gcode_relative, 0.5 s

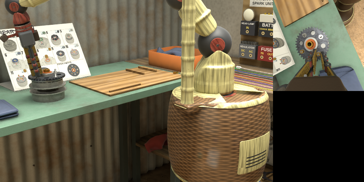R 490 543 966, 9 -23 -97, -96 24 -14, 14. Base. Camera -975 1071 1306, 79 -55 -27, -57 -82 -1

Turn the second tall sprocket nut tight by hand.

G91 G1 X-0.2 Y0.7 Z1.0 A-0.3 B1.8 C6.9 S20.9
